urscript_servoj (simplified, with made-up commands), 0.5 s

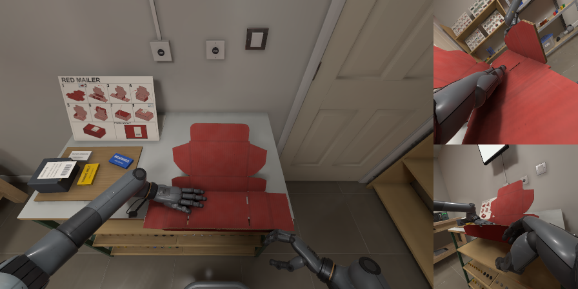R joints -42 25 1 109 114 -57 -56, 254 -173 837, 2 85 -53, 92 20 35, 40, tips 17 19 123, 26 75 124, 6 77 124, -15 79 121. L joints 11 37 -33 82 97 -61 -90, 433 140 759, 1 -31 -95, 0 95 -31, 28, tips 58 -103 74, 33 -142 96, 6 -153 101, -22 -144 97. Torso joints 766. Base. Head 0 50. Camera 124 0 1516, 65 0 -76, 0 -100 0
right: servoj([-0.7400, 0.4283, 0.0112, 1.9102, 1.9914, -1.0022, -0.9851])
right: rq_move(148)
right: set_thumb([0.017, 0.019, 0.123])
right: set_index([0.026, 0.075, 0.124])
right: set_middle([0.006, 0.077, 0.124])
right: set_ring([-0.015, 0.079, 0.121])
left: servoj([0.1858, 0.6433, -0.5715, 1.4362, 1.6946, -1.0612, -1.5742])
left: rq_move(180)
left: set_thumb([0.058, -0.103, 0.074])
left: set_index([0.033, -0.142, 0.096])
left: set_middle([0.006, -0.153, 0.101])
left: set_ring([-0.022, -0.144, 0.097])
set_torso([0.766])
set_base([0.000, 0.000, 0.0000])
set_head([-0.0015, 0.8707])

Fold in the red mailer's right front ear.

right: servoj([-0.6475, 0.4345, -0.0107, 1.8818, 1.9551, -0.9668, -0.9167])
right: rq_move(127)
right: set_thumb([0.016, 0.015, 0.124])
right: set_index([0.026, 0.079, 0.125])
right: set_middle([0.006, 0.079, 0.124])
right: set_ring([-0.016, 0.080, 0.121])
left: servoj([0.2002, 0.6478, -0.6171, 1.4370, 1.6221, -1.0360, -1.5137])
left: rq_move(220)
left: set_thumb([0.058, -0.104, 0.074])
left: set_index([0.032, -0.138, 0.101])
left: set_middle([0.006, -0.130, 0.120])
left: set_ring([-0.022, -0.142, 0.099])
set_base([0.000, 0.000, -0.0003])
set_head([-0.0026, 0.8698])
